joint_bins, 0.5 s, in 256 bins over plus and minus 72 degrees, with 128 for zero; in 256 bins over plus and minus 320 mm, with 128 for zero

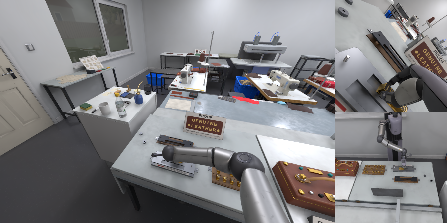R joints 87 22 68 86 -133 -67 100, 575 -29 36, 1 -1 -100, 95 -30 1, 4, tips 14 27 104, 14 51 106, 6 37 53, -9 36 47. Torso joints 813. Base. Camera 139 -1 674, 82 0 -57, 0 -100 0

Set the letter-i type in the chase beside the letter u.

137 135 130 139 134 123 124 37 128 123 129 128 134 129 128 128 128 128 128 128 127 128 128 128
